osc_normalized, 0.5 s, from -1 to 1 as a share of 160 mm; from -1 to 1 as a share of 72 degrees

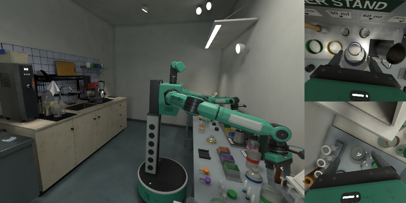R 634 -725 170, 13 -17 -98, -81 -59 0, 102. L 701 118 169, 21 -2 -98, -12 -99 -1, 77. Base. Camera 218 -1372 605, -26 95 -20, 96 27 4

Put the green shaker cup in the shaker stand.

[0.000, 0.000, 0.000, 0.000, 0.000, 0.000, -0.85, 0.000, -0.032, -0.136, 0.000, 0.000, 0.000, -0.23, 0.000, 0.000, 0.000]
